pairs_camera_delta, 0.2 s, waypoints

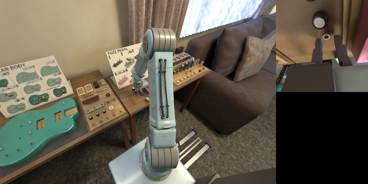R 1 9 839, 0 69 73, 86 -38 35, 24. Camera 1447, 0 -68 -73

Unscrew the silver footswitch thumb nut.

position x=+12 y=-17 z=-14 rotation rx=+0.0 ry=+13.0 rz=+13.9 grip=+4
